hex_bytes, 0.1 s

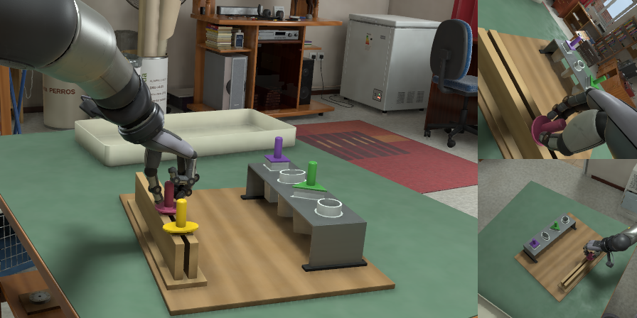R -83 334 876, 0 100 0, 82 0 57, 18, tips 13 25 105, 20 55 105, 6 55 105, -8 34 55. Base. Camera 432, 2 30 95, 100 -6 0

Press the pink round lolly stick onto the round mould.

800800800800800800C77800800800800800800800800800800800800800800800
